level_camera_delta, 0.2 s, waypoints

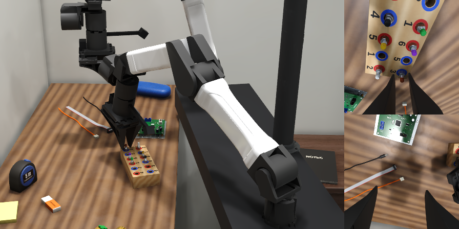R -167 596 1543, -1 100 -1, 13 -1 -99, 75. L -123 731 1382, -19 95 25, -80 0 -60, 21. Camera 784, 0 42 91, 100 0 0

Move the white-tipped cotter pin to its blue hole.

R500500500 L501492499500501500500
